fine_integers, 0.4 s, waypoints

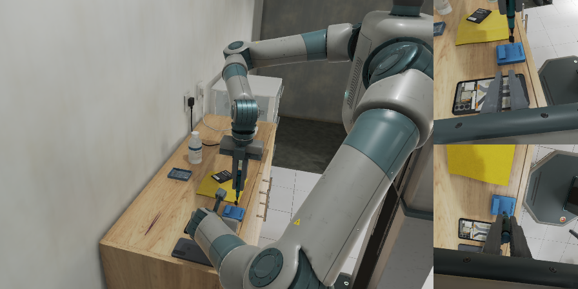R 408 43 128, 1 0 -100, -100 1 -1, 14. L 435 129 36, -1 -78 -63, -100 2 0, 12. Base. Camera 283 878 726, 21 -86 -47, -97 -25 3
40808,4330,12767,-22107,22219,-22,1370,43538,12858,3634,16686,-17058,8026,1242,0,0,0

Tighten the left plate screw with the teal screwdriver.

40815,4156,12801,-22075,22308,-12,33,40845,11334,2673,17158,-17702,7278,1242,1,2,0
